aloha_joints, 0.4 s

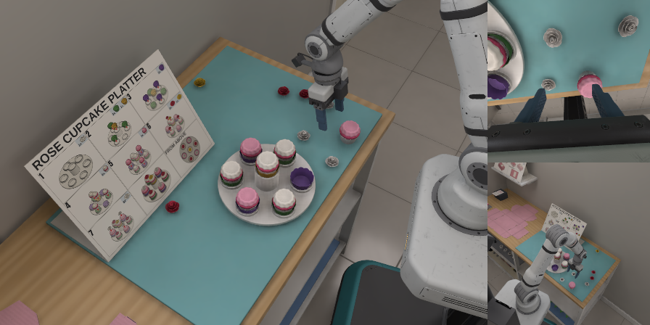R joints 25 27 122 -2 44 -5, 410 -168 116, -21 7 -98, -31 -95 0, 71. Torso joints 580. Camera 325 736 1096, 20 -56 -80, -95 -32 -1
[0.431, 0.465, 2.132, -0.040, 0.765, -0.085, 0.65, 0.580]

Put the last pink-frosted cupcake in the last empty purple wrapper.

[0.553, 0.501, 2.192, -0.066, 0.716, -0.085, 0.65, 0.580]
